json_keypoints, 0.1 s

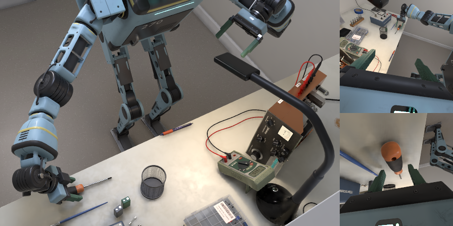R 518 -567 28, 5 56 -83, -100 8 0, 62. L 412 86 328, 16 -86 -49, -99 -17 -3, 110. Camera 1102 -701 1259, -46 38 -80, 52 85 10
{"right": {"points": [512.1, -634.6, 127.4, 558.7, -570.5, 28.4, 477.1, -563.6, 28.4]}, "left": {"points": [392.8, 188.9, 386.5, 348.3, 75.3, 325.4, 476.3, 97.2, 329.7]}}

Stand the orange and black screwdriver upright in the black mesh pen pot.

{"right": {"points": [512.2, -634.0, 118.8, 558.7, -570.5, 19.5, 477.2, -563.5, 19.4]}, "left": {"points": [392.5, 189.0, 386.7, 348.1, 75.4, 325.5, 476.1, 97.3, 329.9]}}
